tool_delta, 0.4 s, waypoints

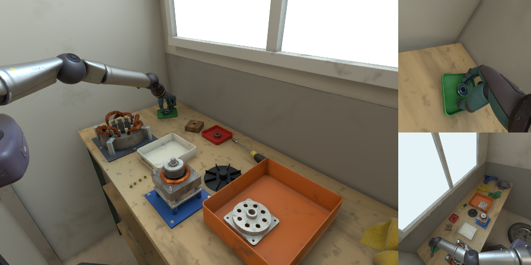R -203 520 1108, 0 100 0, 43 0 90, 45, tips 15 17 124, 24 77 125, 6 77 125, -10 40 66, -22 39 60. Base. Camera 1360, -3 51 86, 100 5 0

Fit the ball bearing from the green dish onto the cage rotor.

R500500500500500500486t500508500i500491500m500491500r500500500l500500499
